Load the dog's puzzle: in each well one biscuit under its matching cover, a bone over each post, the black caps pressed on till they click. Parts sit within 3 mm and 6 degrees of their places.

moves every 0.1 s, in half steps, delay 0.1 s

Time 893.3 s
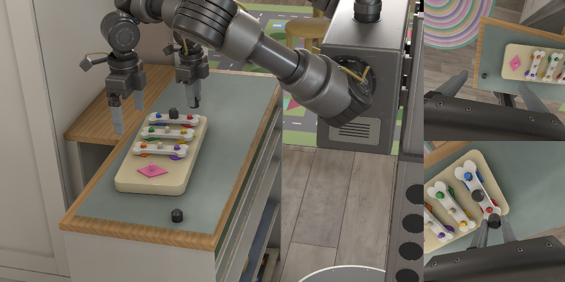C530 R479726693501600500546500589027e519638739 L445690606500600500531500595110e491613564

R418506416
R429510430
R446512449
R469510472
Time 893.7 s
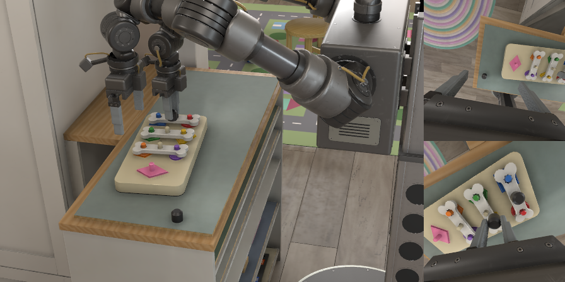C530 R465727678501600500546500589027e513642716 L445691606500600500531500595110e491613564

hold
R498500502
hold
hold
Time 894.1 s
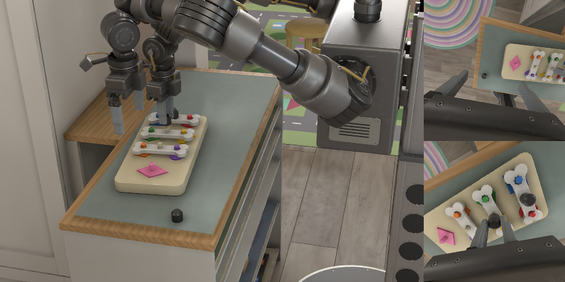C530 R462728675500600500546500589027e512644709 L445690606500600500531500595110e491613564

hold
R500508500
R502516500
R502524500
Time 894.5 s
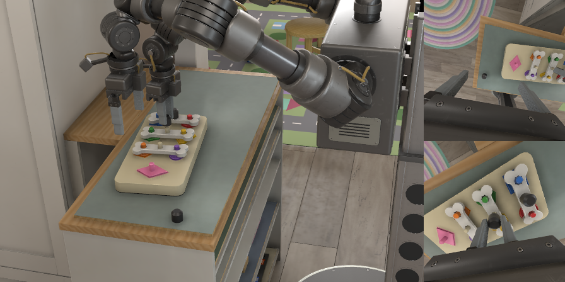C530 R462729675500600500546500589027e512644709 L445690606500600500531500595110e491613564

R500524500
R500524500
R500520500
R500522500
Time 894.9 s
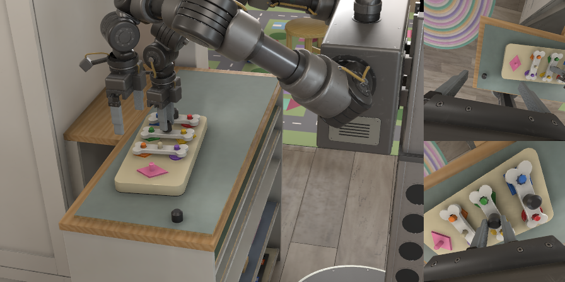C530 R462734675500600500546500589027e511648709 L445690606500600500531500595110e491613564

R500524502
R500524502
hold
R500520500
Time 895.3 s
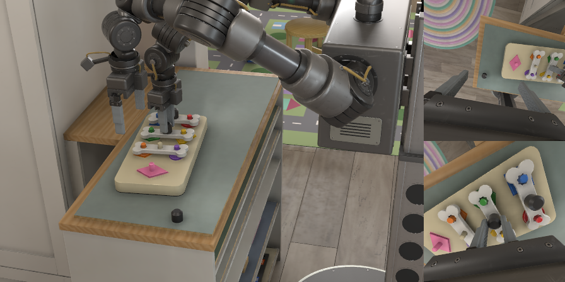C530 R462735675499600500546500589028e511649710 L446690606500600500531500595110e491613564

hold
hold
R500508500
R500498500
hold
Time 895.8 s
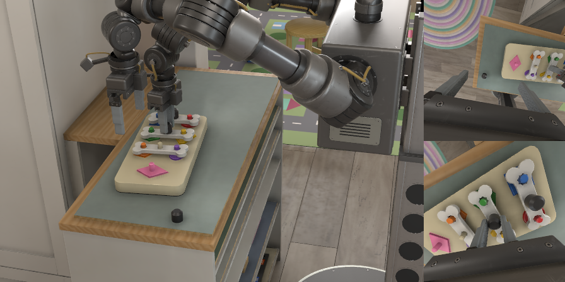C530 R462735675500600500546500589027e511649710 L446690606500600500531500595110e491613564

R500496500
hold
hold
hold
R500500500
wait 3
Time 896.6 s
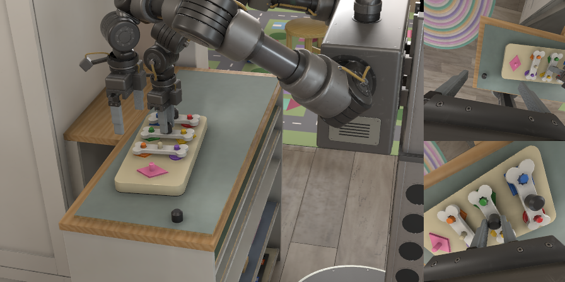C530 R462735675500600500546500589027e511649710 L445690606500600500531500595110e491613564

R500500500500500500515
hold
hold
hold
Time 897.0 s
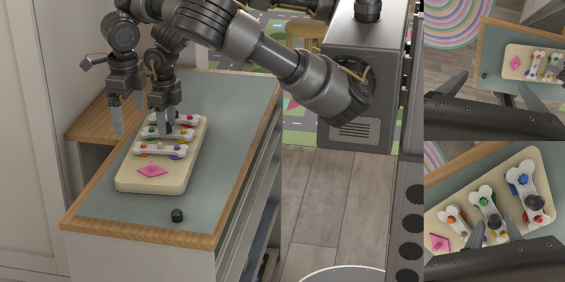C530 R462735675500600500546500589042e511649710 L445690606500600500531500595110e491613564

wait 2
R500472500
R503446505
R510440528
R520460555e515458558
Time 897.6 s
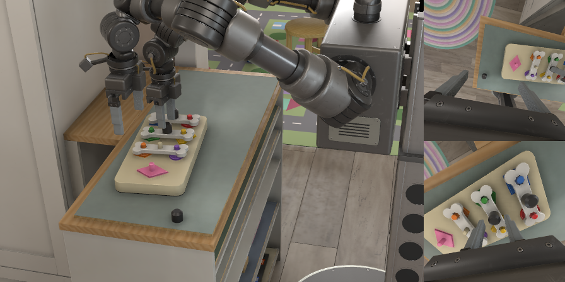C530 R462729676500600500546500589042e512646710 L445691606500600500531500595110e491613564

R522484563500502500500e516464562
R518500551
R510506528
R504502509
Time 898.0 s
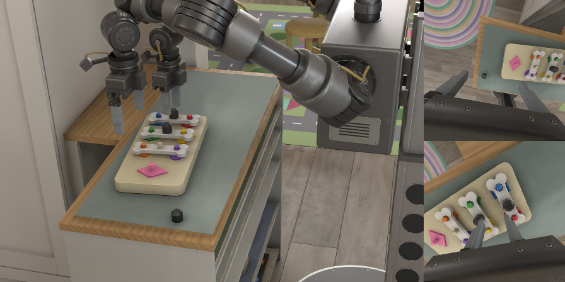C530 R466726686500600500547500588042e514639720 L445690607500600500531500595110e491613564

hold
hold
hold
B500500503
